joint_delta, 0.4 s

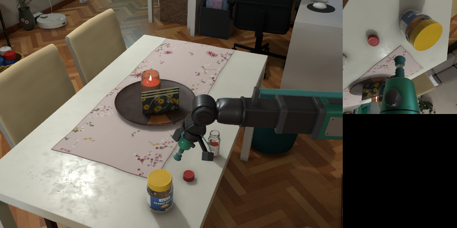R joints -19 92 72 72 0 -70 43, 720 228 884, 34 12 -93, 36 90 24, 40. Torso joints 547. Camera 453 943 1607, 30 -75 -59, -93 -37 0

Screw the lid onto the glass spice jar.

R524468499499504473028500
